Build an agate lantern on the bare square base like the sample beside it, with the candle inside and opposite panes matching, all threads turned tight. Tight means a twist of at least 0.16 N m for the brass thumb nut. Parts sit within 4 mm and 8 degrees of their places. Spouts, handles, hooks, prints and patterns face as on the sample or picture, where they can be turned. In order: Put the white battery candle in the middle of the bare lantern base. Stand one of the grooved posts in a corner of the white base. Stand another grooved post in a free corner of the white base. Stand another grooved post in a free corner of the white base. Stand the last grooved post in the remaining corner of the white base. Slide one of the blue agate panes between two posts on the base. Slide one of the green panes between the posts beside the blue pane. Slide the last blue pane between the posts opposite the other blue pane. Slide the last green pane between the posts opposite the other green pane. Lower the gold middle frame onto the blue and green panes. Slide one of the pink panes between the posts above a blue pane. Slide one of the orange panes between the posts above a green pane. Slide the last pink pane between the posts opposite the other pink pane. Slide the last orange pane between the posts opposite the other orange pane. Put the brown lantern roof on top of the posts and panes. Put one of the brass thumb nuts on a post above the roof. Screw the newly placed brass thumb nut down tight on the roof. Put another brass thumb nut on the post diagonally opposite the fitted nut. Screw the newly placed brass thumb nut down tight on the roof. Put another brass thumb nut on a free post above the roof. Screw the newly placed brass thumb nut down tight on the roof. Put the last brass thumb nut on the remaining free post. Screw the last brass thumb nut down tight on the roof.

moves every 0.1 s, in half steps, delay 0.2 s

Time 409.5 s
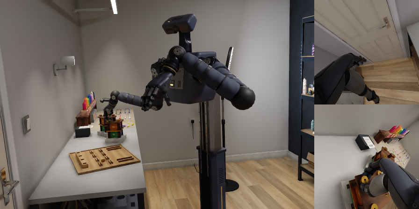C509 R398610796499600501453498588018t515530624i523564625m506563625r490542557l478541552e488580757 L497545539500600500584500555096t515512623i521394624m504394625r487393622l472396602e582542535

R500500500500598498500e406488464
R500498500500582498500
R500498500500560498500
R500498500500530500500
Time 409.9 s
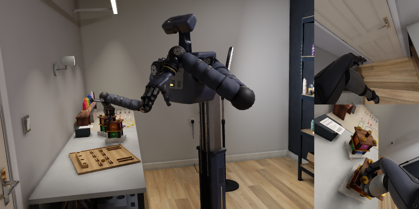C509 R398610796500600502522498598018t515531624i523564625m506563625r490542556l478542551e469579749 L497546539500600500584500555096t515512623i521394624m504394625r487393622l472396602e582543535

R502498500500508500500
hold
hold
R502498498498500500500t500511497m500496498r500501500
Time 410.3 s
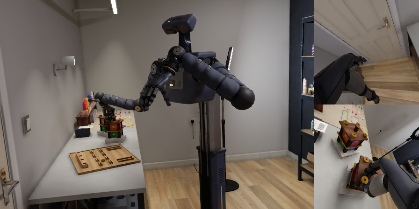C509 R398610796501600502535498594018t515530624i523564625m506563625r490542556l478542551e465577747 L497546540500600500584500555096t515512623i521394624m504394625r487393622l472396602e582543535

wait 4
R502498500
hold
hold
R500498500
hold
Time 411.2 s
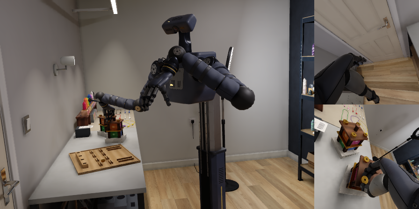C509 R398610796501600501535499594018t515531624i523564625m506563625r490543556l478542551e465577747 L497546540500600500584500555096t515512623i521394624m504394625r487393622l472396602e582543535

hold
Rt499510498i500495499
hold
R502496500
hold
Rt500511497i499494498m500495498
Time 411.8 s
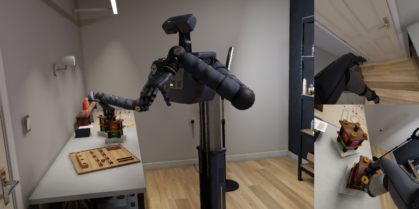C509 R398610796501600501535499594018t514530624i524564625m506563625r490543556l478542551e465577747 L497546540500600500584500555096t515512623i521394624m504394625r487393622l472396602e582543535

hold
hold
R502496498500498500500t500506498i500497499m500497499
R502496498500494500500t500501500i500501500m499500500
R502496498500492500500t500498500i500502500m500502500
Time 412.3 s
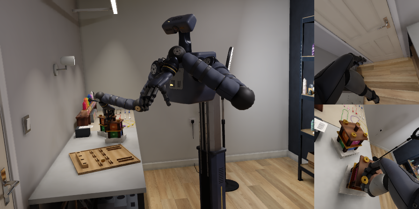C509 R398610796501600501534499594018t514530624i524563625m506563625r490543556l478542551e465577747 L497546540500600500584500555096t515512623i521394624m504394625r487393622l472396602e582543535

R502496498502492500500t500497500i500503500m500503500
R502498500502494500500t500497500i500503500m500503500
R500500500500492500500t500497500i500502500m500502500
R498496498498478500500r500500503l500499501
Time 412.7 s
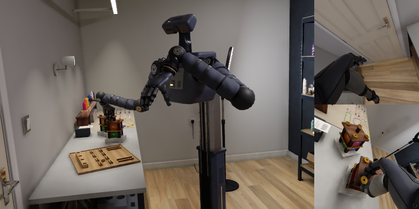C509 R398609796501600502529498596024t514528625i524567625m506566625r490543556l478542551e467578748 L497546539500600500584500555096t515512623i521394624m504394625r487393622l472396602e582543535

R500492498498462500500m500501500r500498506l501498505
R502498502500436500500t501500500r500496506l501497505
R501506504500410500500r500498505l501498506e588510539
R504508502500400500500r500501503l500500503
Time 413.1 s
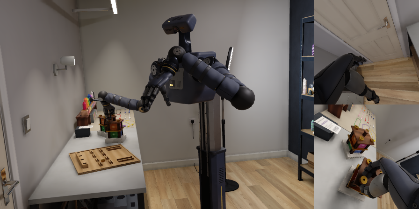C509 R398608796500600501499499600027t514526625i524568625m506567625r490541561l479540555e475580751 L497546539501600500584500555096t515512623i521394624m504394625r487393622l472396602e582543535

R502502502500398502500r500501503l500500503
R500500500500398502500r500500502
R500500500500398502500
R500500502500400502500r500499501l500500501
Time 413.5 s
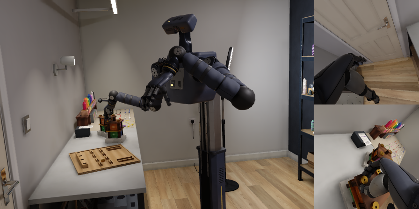C509 R398609796500600501430499572026t515526625i524568625m506567625r490541565l478539559e493578760 L497545540500600500584500555096t515512623i521394624m504394625r487393622l472396602e582543535

R500500502500402502500
R498498502498404502500
R498498504498406502500
R498500504498404502500
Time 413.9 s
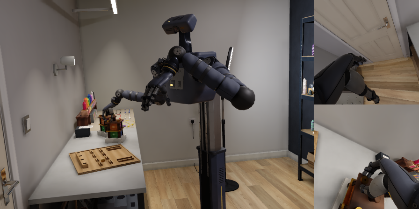C509 R398609796499600501400499505026t515526625i524568625m506567625r490540566l478539559e497568771 L497545539500600500584500555096t515512623i521394624m504394625r487393622l472396602e582543535

R498500502500402500500
R496498499500410502500
R498498498500426502500
R500498500500454500500
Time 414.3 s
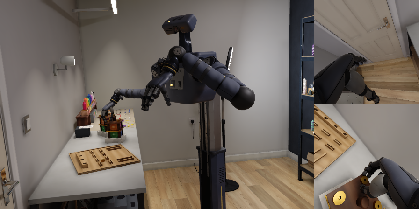C509 R398609797498600499421498439026t515526625i524568625m506567625r490540566l478539560e483558775 L497545540500600500584500555096t515512623i521394624m504394625r487393622l472396602e582543535

R502498500500482500500
hold
hold
R500500502
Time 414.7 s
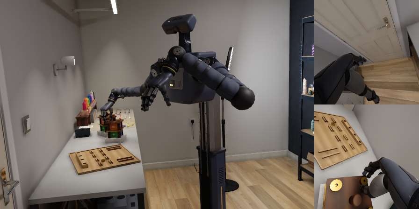C509 R398609796498600498435498424026t515526625i524568625m506567625r490540566l478539560e476554775 L497546539500600500584500555096t515512623i521394624m504394625r487393622l472396602e582543535

hold
Rt500506500i499496500m500495500
R500502500
R500502500500500498500i500496500
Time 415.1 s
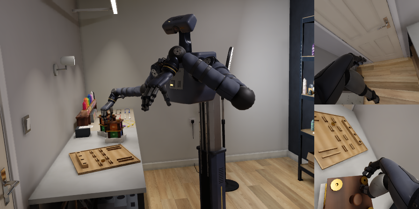C509 R398609797498600498435498424025t515527625i524567625m506567625r490540566l478539560e475554775 L497546539500600500584500555096t515512623i521394624m504394625r487393622l472396602e582543535

R500502500t500501500i500498500m501500500
Rt501505498m500498499
Rt501510497i499497499m500496498r500500497l501500498
R502502500502508500500t501513496i499496499m500494498
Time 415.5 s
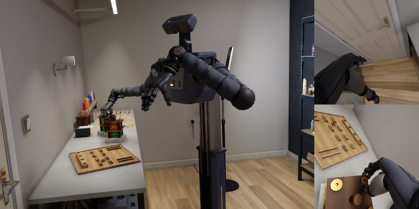C509 R398609797499600499435498424020t515529625i524564625m506564625r490540566l478539560e475554774 L497546539500600500584500555096t515512623i521394624m504394625r487393622l472396602e582543535

R502502500502530500500r500500497l501501497
R502502500500556500500t501511497i499495498r500500497l501500497
R502502500500580500500r500500497
R502502500500592500500r500500497l500500498
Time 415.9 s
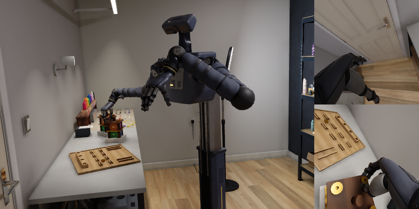C509 R398610797499600500420499440018t515531624i524564625m507564625r490540562l479540556e483558775 L497546539500600500584500555096t515512623i521394624m504394625r487393622l472396602e582543535

R502502500500594500500r500500497l500500498
R502502500500592502500e551534482
R500502498500592502500r500501497l500501498
R500502498500592500500
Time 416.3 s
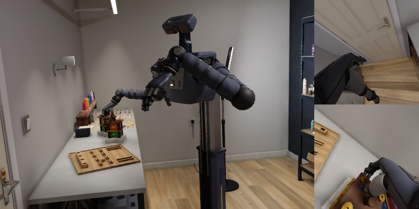C509 R398610797499600500400499505018t515531624i524564625m507564625r491540559l479540554e498566772 L497546539500600500584500555096t515512623i521394624m504394625r487393622l472396602e582543535

R500502498500594500500
R500502498500600500500t502510497i499495499m499494498r499501499l500501498
R498502498500602500500
R498502500500604498500
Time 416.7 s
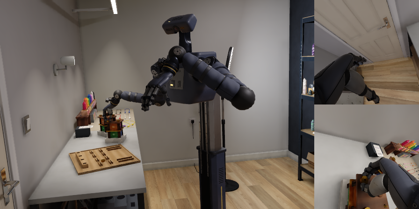C509 R398610797499600501428498569018t515531624i524564625m506564625r490541557l479541552e495575765 L497546539500600500584500555096t515512623i521394624m504394625r487393622l472396602e582543535

R498502500498604498500r500502499
R498502500498602498500
R498502498500592498500
R500500498500576498500
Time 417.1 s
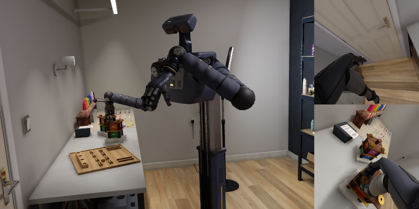C509 R398610796499600501497499600018t515531624i523564625m506563625r490543556l478541551e477579754 L497546539500600500584500555096t515512623i521394624m504394625r487393622l472396602e582543535

R500500498500548498500
R500500500500520498500
R502500500
hold
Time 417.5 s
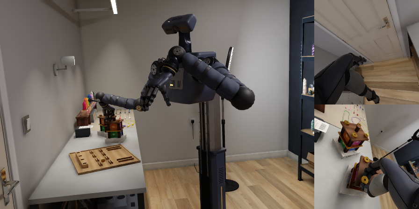C509 R398610796500600502535498594018t516531624i523564625m506563625r490543556l478541551e466576749 L497546539500600500584500555096t515512623i521394624m504394625r487393622l472396602e582543535

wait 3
R500502500t500510498
R500504500
hold
hold
R500502500498498500500t500507498i500497499m500497499
R500502500498494500500t500502500i500499500m500499500
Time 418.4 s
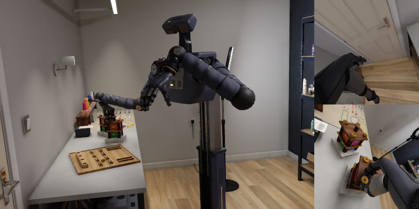C509 R398610796501600502535498594018t516531624i523564625m506563625r490543556l478541551e465576749 L497546539500600500584500555096t515512623i521394624m504394625r487393622l472396602e582543535

R500502500500492500500t500499500i500501500m500501500
R500502500500494500500t500498500i500502500m500502500
R500504500500494500500t500497500i500503500m500503500
R500502500500490500500
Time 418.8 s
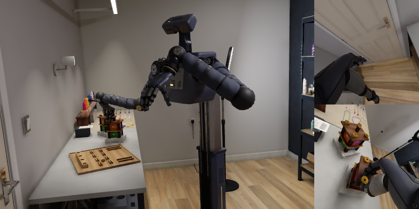C509 R398610796501600501531499595020t516530625i524565625m506564625r490543556l478541551e467577750 L497546539500600500584500555096t515512623i521394624m504394625r487393622l472396602e582543535

R500494500500476500500t500498500e528504518
R500490500500456500500i500499500r500499502l501498503
R502498502500426500500i500499500r500498506l500498505
R502508502500402502500i500500501m501501500r500498504
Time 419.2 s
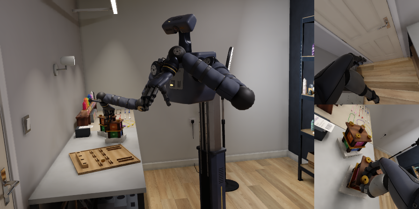C509 R398609796501600501517499599025t515527625i524567625m506567625r490543556l478541551e472578753 L497546539501600500584500555096t515512623i521394624m504394625r487393622l472396602e581543535

R502506502500390502500i500501500r500497504e599494547
R502502502500388500500r500499505l500501503
R502500502500388500500
R500500502498392502500l500500503
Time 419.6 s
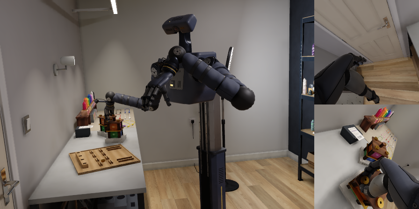C509 R398610796500600501446499584026t515527625i524567626m506567625r490540561l478539556e492576763 L497546539500600500584500555096t515512623i521394624m504394625r487393622l472396602e581543535

R498498502498400502500
R498498504500406502500t499499500r500500501
R498500504500408502500l501500501
R498500502498410502500
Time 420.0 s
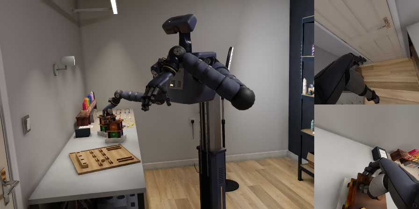C509 R398610796500600501402500521026t516527625i524567625m507567625r490540565l478540559e498566772 L497545539500600500584500555096t515512623i521394624m504394625r487393622l472396602e582543535

R498500500498412502500
R498500500500418502500l500499500
R498500500500430500500
R500498502500458500500
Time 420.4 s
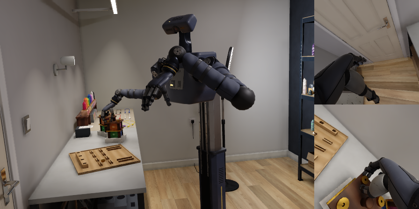C509 R398611797499600499410499456027t515526624i524567625m507568625r490540566l479540559e486559776 L497545540500600500584500555096t515512623i521394624m504394625r487393622l472396602e582543535

R500498502500484500500
hold
hold
R504498499500500502500
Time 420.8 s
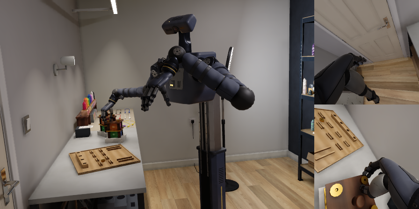C509 R397610797499600499425499434027t515526624i524567625m507568625r490540566l478539559e480556775 L497546539500600500584500555096t515512623i521394624m504394625r487393622l472396602e582543535

R504496499
R502496498
hold
hold
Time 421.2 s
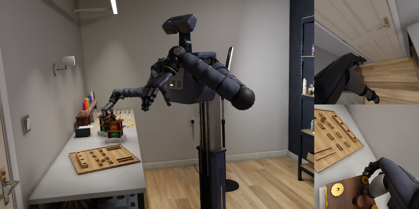C509 R398610797498600499425498434027t515526624i524567625m507568625r490540566l478539559e481556776 L497546539500600500584500555096t515512623i521394624m504394625r487393622l472396602e582543535

Rt500505500i500496500m500496500
Rm500495500
Rt500505500i500496500m500495500
Rt500501500i499500500m500499500
R500502500t501505499i499499500m500498499r500500499
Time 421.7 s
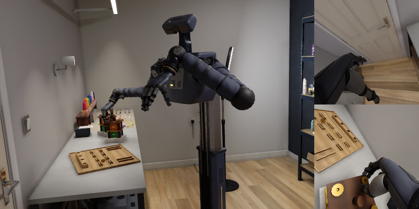C509 R398610797498600499425498434020t515529625i524564625m507564626r490540566l478539559e481556776 L497546539500600500584500555096t515512623i521394624m504394625r487393622l472396602e582543535

R500502500500506500500t501510497i499497499m499496498r500500497l501501498
R500502500500528500500t501512496i500495498m499495497
R500500500500554500500r500500497l501501497
R502500500500576500500t501512497i500495499m500494498r500500497e566542488
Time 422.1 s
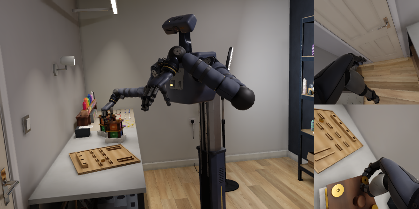C509 R398610797499600499419498441018t515530624i523563625m506564625r490540564l479539558e484558776 L497546539500600500584500555096t515512623i521394624m504394625r487393622l472396602e582543535

R502500500500588500500t500508498i500497499m500496499r500500497l500500498e562552476
R500500500500594500500m500495499r500500497l500500498
R500500498500594500500t501509498i499495499m500494498r500500497l500500498e532540474
R500500498500596500500t501510497m500493498l500501498
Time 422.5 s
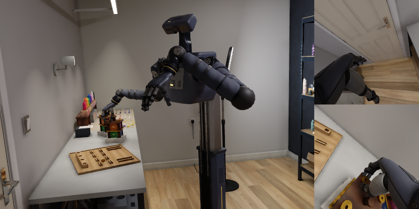C509 R398610797499600500400499500018t515531624i524564625m506564625r490540561l479540555e497567772 L497546539500600500584500555096t515512623i521394624m504394625r487393622l472396602e582543535

R500500500500600500500r500501497l500501498
R500502500500606500500i499495499l500501498
R500502498500610500500t501511497l500501498
R500500498500612498500r499501499
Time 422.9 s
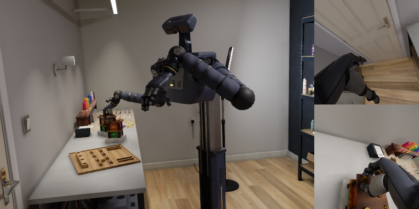C509 R398610796498600501427498568018t515531624i524563625m507564625r490541557l478541553e495576763 L497545540500600500584500555096t515512623i521394624m504394625r487393622l472396602e582543535

R500502500500614498500
R502502500500610498500
R502500500498592498500r500502499
R502500500499570496500
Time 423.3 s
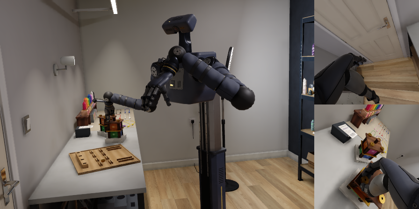C509 R398610796498600502502498600018t515531624i524563625m507564625r490541557l478542551e475580752 L497546539500600500584500555096t515512623i521394624m504394625r487393622l472396602e582543535

R504500499500538498500t501507499i499496499m500495498
R504500499
Rt501509498m499494498
Rt501510497i499495498
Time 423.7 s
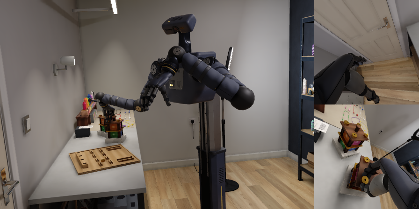C509 R398610796500600502534498594019t515530625i524563625m507564625r490543556l478542551e466578748 L497546540501600500584500555096t515512623i521394624m504394625r487393622l472396602e582543535

Rt500508498i499496499m500496499
R502500500498496498500t500502500i500499500m501499500
R502500500498494498500t500499500i500501500m501501500
R502500500498492500500t500497500i500502500m500503500e509498509
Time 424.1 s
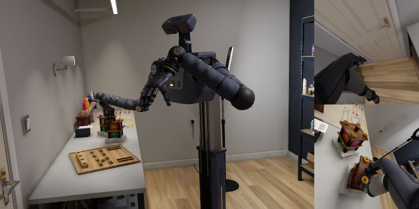C509 R398610796500600502533498594019t516530625i524564625m507564626r490543556l478542551e466577748 L497546539501600500584500555096t515512623i521394624m504394625r487393622l472396602e582543535

R502500500500492500500t499497500i500503500m500504500
R502500500500492500500
R500500500498488500500t499498500m500501500r500499501l500500501
R500494500500474500500r500498504
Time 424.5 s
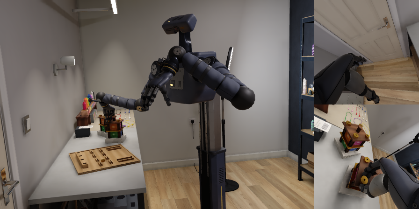C509 R398610796501600502528498596025t516527625i524567625m507567626r490543556l478542551e467578749 L497545540500600500584500555096t515512623i521394624m504394625r487393622l472396602e582543535

R500492498502454500500r500499503l501498505
R502500500500424500500m499500500r500499507l500499503
R502506502498398500500t500501500r500499505l501497504e597506545
R502504502500386502500r500499505l501498503
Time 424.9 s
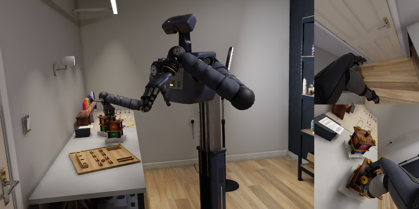C509 R398609796501600502492498600027t515526625i524567626m507567626r490541560l478540555e477580753 L497546539501600500584500555096t515512623i521394624m504394625r487393622l472396602e582543535

R502500502500386502500
R500498502500388502500r500500502l500500502
R498498502500392502500
R500498502500398502500
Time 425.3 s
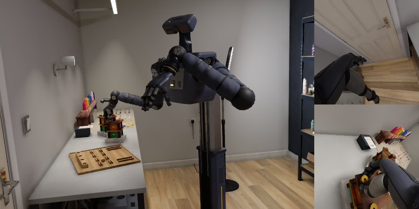C509 R398610796500600501420499559026t515527625i524568626m506568626r490540565l479538558e496576764 L497545540500600500584500555096t515512623i521394624m504394625r487393622l472396602e581543535

R500498502500406502500l500501501
R498498504500414502500
R498498504498424500500
R498498500500444500500
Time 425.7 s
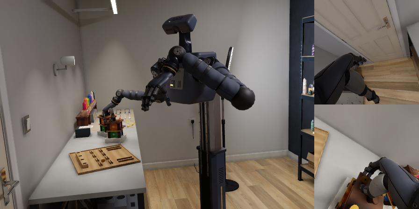C509 R398610797499600501400499492026t515527625i524567626m506568626r490540566l478539559e497565773 L497545540500600500584500555096t515512623i521394624m504394625r487393622l472396602e582543535

R498500498500474502500
hold
R502498500
R502498500500500500500
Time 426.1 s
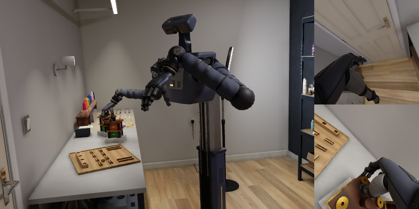C509 R398610797498600500406498467026t515527625i524567626m506568626r490540566l478539559e492563774 L497546539500600500584500555096t515512623i521394624m504394625r487393622l472396602e582543535

Rt500506500i500494500m500494500
R500500502498500500500
Rt500506500i500494500m500494500
Rt500505499i499497499m500497499
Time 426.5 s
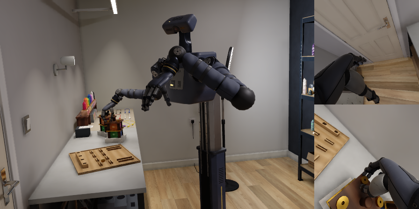C509 R398610797498600500406498467020t515530625i524564626m506564626r490540566l478539559e492562774 L497546539500600500584500555096t515512623i521394624m504394625r487393622l472396602e582543535

Rt501515495i499493497m500493496r500500498l501500498
Rt502524491i498489496m500489495r500500497
Rt502526490i498487496m499487494l501500497
Ri498487496r500500497
R502498500500508500500m499486494r500500497l501500498
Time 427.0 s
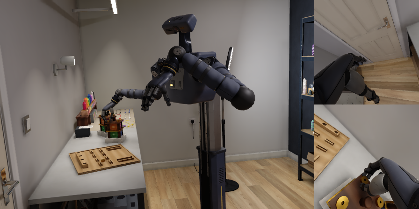C509 R398610797498600499406498467016t516532624i524563625m507564625r490540564l479539558e492562774 L497546539500600500584500555096t515512623i521394624m504394625r487393622l472396602e582543535

R502500500500524500500l500500498
R502500500500540500500r500500497l500500498
R502500500500552498500
R502500498500560500500r500501497l500501498
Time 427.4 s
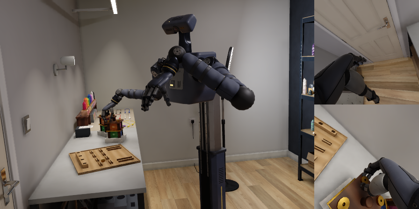C509 R398610797498600499402498479016t516532624i524562625m506563625r490540561l479539555e495564774 L497546539500600500584500555096t515512623i521394624m504394625r487393622l472396602e582543535

R502500498500564500500
R502502498500564500500
R502502500500562500500r500501498l500501498
R502502500498562500500
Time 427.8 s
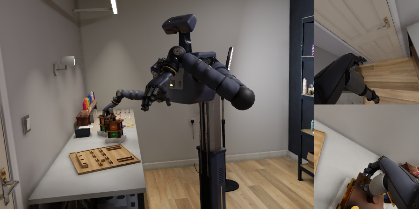C509 R398610797498600500403498524016t516532624i524562625m506564625r490541558l479540553e500569771 L497546539500600500584500555096t515512623i521394624m504394625r487393622l472396602e582543535

R502502498498564498500
R504502499500564498500r499502499l500501499
R504504501500564498500
R504504499500558498500
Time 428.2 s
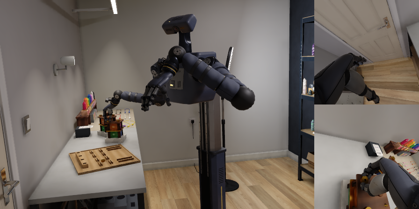C509 R398610796498600501425498566016t516532624i524562625m506564625r490542556l478541551e495575765 L497546539500600500584500555096t515512623i521394624m504394625r487393622l472396602e582543535

R504504499500546498500
R504504501500532498500
hold
hold
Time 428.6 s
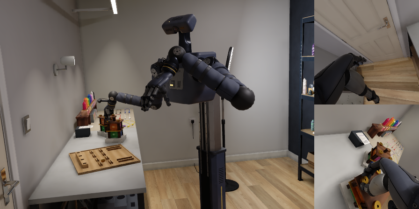C509 R398610796498600502455498589016t515532624i525562625m506564625r490543556l478542550e488578760 L497546539500600500584500555096t515512623i521394624m504394625r487393622l472396602e582543535

hold
R506504501498524498500
R506504501498548498500
R506504501498558498500
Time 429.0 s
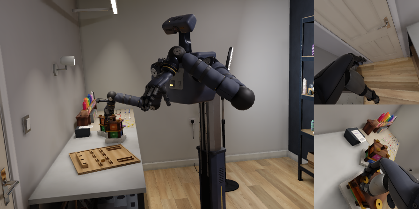C509 R398610796499600502461498592016t516532624i525562625m506564625r490543556l478542550e486578759 L497546539500600500584500555096t515512623i521394624m504394625r487393622l472396602e582543535

R506504501498554498500
R506504501498534498500
hold
hold
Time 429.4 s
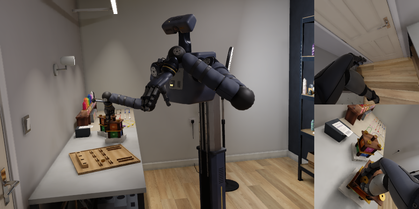C509 R398610796499600502499498600016t515532624i525562625m506564625r490543556l478542550e477579754 L497546539501600500584500555096t515512623i521394624m504394625r487393622l472396602e582543535

hold
R508504501498498498500t503519494i497490497m500490496
R508504501498494498500t501506498i499497499m500496499
R508504501499492496500t500499500i500501500m500501500
